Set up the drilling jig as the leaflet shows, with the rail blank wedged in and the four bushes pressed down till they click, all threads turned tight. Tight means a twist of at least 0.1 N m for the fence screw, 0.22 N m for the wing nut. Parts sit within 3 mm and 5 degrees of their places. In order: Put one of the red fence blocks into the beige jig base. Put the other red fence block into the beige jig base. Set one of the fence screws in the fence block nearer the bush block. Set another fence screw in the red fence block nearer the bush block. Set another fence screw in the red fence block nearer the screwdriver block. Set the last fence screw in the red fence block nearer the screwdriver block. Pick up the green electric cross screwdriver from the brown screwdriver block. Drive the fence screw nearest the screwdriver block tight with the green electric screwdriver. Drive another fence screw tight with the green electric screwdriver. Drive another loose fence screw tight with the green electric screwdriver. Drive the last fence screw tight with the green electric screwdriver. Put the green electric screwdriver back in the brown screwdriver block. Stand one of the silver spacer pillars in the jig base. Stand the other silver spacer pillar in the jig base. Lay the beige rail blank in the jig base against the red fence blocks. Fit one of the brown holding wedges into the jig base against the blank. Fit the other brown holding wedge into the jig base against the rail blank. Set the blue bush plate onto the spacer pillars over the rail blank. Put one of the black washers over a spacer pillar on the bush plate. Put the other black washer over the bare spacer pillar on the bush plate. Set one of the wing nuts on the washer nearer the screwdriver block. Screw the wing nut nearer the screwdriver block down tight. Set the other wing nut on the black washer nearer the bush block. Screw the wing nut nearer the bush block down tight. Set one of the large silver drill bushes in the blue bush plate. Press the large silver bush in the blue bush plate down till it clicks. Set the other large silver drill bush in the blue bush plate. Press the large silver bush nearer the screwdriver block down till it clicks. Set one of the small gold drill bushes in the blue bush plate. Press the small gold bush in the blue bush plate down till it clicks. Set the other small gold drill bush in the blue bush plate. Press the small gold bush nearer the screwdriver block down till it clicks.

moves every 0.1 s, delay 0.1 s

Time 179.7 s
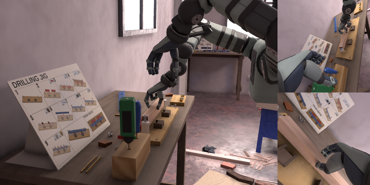C513 R518586554498600500404498527020t513523604i520556605m505556605r491536546e573503595 L523534471499600500569501428066t513500605i517421605m503421605r489421602e583505410

R505501499
R504500500
R504500500
R504500500
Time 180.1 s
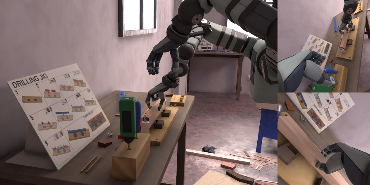C513 R520586554498600500404498527020t513523604i520556605m505556605r491536546e573504595 L523534470499600500569501428066t513500605i517421605m503421605r489421602e583505410

R504501500
R502502500
R501504501
R501504501
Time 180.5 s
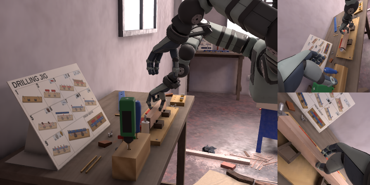C513 R520587554498600500404498527020t513523604i520556605m505556605r491536546e573504594 L523534471499600500569501428066t513500605i517421605m503421605r489421602e583505410

R500504501
R500504501
R499504501
R498503501
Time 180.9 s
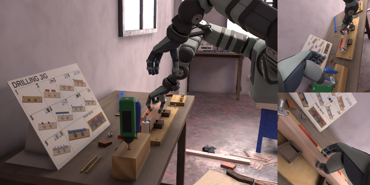C513 R520590554499600500404499527020t513523604i520556605m505556605r491536546e573505594 L523534471499600500569501428066t513500605i517421605m503421605r489421602e583505410

R499501501
R500500502
hold
hold
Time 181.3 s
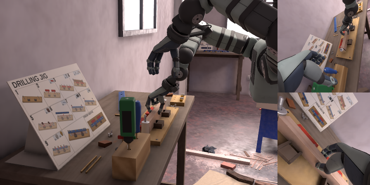C513 R519591554498600500404499527020t513523604i520555605m505555605r491536546e572506594 L523534470499600500569501428066t513500605i517421605m503421605r489421602e583504410

R501499501
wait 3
R501500501t502520494i499491498m500492497
R500500501t500505499i500498499m500498499
Rt500499500i500501500m500501500
